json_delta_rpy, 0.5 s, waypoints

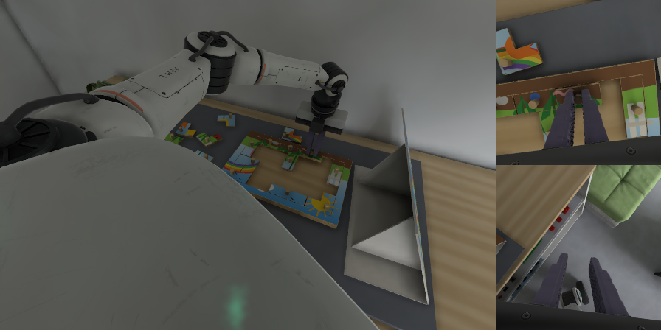R 360 -271 305, 22 -12 -97, -49 -87 0, 34. L 601 394 54, 11 5 -99, 48 -88 0, 12. Base. Head 55 47. Camera 116 65 571, 39 56 -73, 82 -57 0

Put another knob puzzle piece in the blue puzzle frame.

{"right": {"position": {"x": 0.1, "y": 0.1, "z": 0.0}}, "left": {"position": {"x": -0.2, "y": 1.4, "z": -9.3}, "grip": 0.00}}
